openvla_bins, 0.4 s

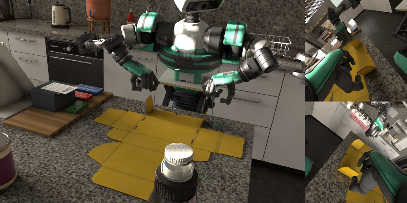R -28 -34 1058, 11 94 34, 92 3 -38, 18, tips 17 24 106, 17 70 107, 6 44 74, -10 40 66, -22 39 60. L 217 -1 966, -22 87 44, 91 35 -24, 19, tips 17 -23 106, 17 -70 107, 6 -44 75, -10 -40 66, -22 -39 60. Base. Camera 474, 5 -92 -40

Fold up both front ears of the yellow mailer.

129 132 129 128 128 128 48 128 128 128 128 128 128 128 128 128 128 128 128 128 128 128 126 132 131 128 128 128 49 128 128 128 128 128 128 128 128 128 128 128 128 128 128 128 128 128 128
